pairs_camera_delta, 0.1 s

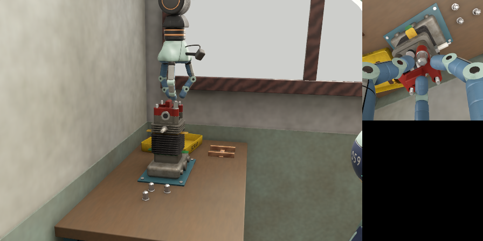R -17 -76 941, 0 97 26, -95 8 -30, 25, tips 0 -20 146, 18 10 146, -18 9 147. Base. Camera 411, 1 -97 -25

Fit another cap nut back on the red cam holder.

position x=-6 y=-15 z=-17 grip=-1 thumb thumb_x=+0 thumb_y=+0 thumb_z=+0 index index_x=+0 index_y=+0 index_z=+0 middle middle_x=+1 middle_y=+1 middle_z=+0 | base forward=+0 left=+0 turn_left=+0.0
